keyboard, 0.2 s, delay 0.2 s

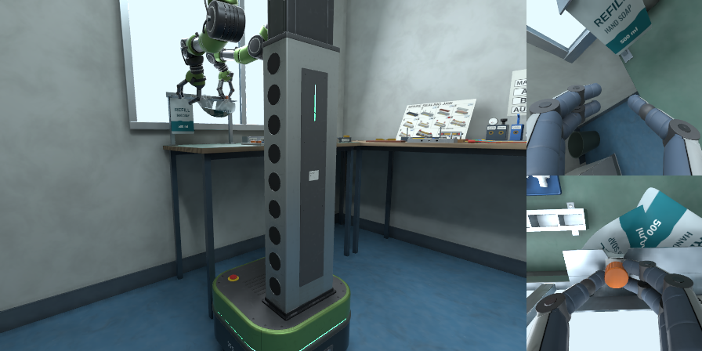R -221 -241 1637, 0 100 0, -76 0 -65, 17, tips 0 -17 145, 12 18 146, -12 16 146. L -363 -182 1283, -56 66 49, 80 59 11, 32, tips 0 25 146, 12 -24 147, -12 -24 147. Base. Camera 864, 0 15 99, 100 1 0

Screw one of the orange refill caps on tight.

R> x15 thumb 0 -1 1 index 0 2 0 L> x1
